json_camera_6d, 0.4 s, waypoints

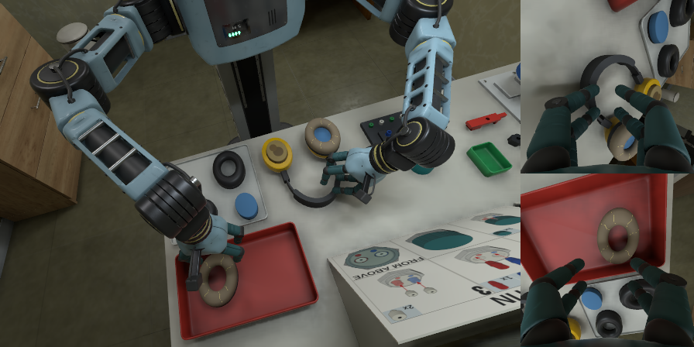R -85 153 531, 13 52 85, -99 10 10, 61, tips 18 -38 131, 19 39 131, -19 39 131, -19 -39 131. L 173 13 625, -43 29 85, -81 -53 -23, 20, tips 19 18 131, 19 -18 131, -19 -18 131, -19 18 131. Base. Camera 626, -13 -49 -86
{"right": {"position": [-0.085, 0.153, 0.531], "rotation": [0.034, 0.850, -0.525, -0.990, 0.099, 0.097], "gripper": 0.061, "thumb": [0.018, -0.038, 0.131], "index": [0.019, 0.039, 0.131], "middle": [-0.019, 0.039, 0.131], "ring": [-0.019, -0.039, 0.131]}, "left": {"position": [0.173, 0.013, 0.625], "rotation": [-0.388, 0.795, -0.467, -0.813, -0.534, -0.233], "gripper": 0.020, "thumb": [0.019, 0.018, 0.131], "index": [0.019, -0.018, 0.131], "middle": [-0.019, -0.018, 0.131], "ring": [-0.019, 0.018, 0.131]}, "base": [0.000, 0.000, 0.000]}

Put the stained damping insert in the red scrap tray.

{"right": {"position": [-0.039, 0.061, 0.572], "rotation": [0.133, 0.848, -0.513, -0.982, 0.182, 0.046], "gripper": 0.047, "thumb": [0.018, -0.034, 0.131], "index": [0.019, 0.033, 0.131], "middle": [-0.019, 0.032, 0.131], "ring": [-0.019, -0.032, 0.131]}, "left": {"position": [0.173, 0.016, 0.630], "rotation": [-0.389, 0.790, -0.473, -0.810, -0.538, -0.233], "gripper": 0.020, "thumb": [0.019, 0.018, 0.131], "index": [0.019, -0.018, 0.131], "middle": [-0.019, -0.043, 0.134], "ring": [-0.019, 0.018, 0.131]}, "base": [0.000, 0.000, 0.000]}
